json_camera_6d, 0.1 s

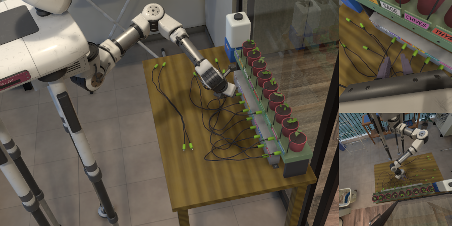R 253 -85 1742, 41 21 89, 81 36 -46, 28. Base. Camera 1335, -10 -69 -72
{"arm": {"position": [0.253, -0.085, 1.742], "rotation": [0.413, -0.910, 0.022, 0.814, 0.359, -0.457], "gripper": 0.028}, "base": [0.000, 0.000, 0.000]}

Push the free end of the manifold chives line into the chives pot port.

{"arm": {"position": [0.241, -0.102, 1.769], "rotation": [0.297, -0.952, 0.078, 0.897, 0.250, -0.364], "gripper": 0.028}, "base": [0.000, 0.000, 0.000]}
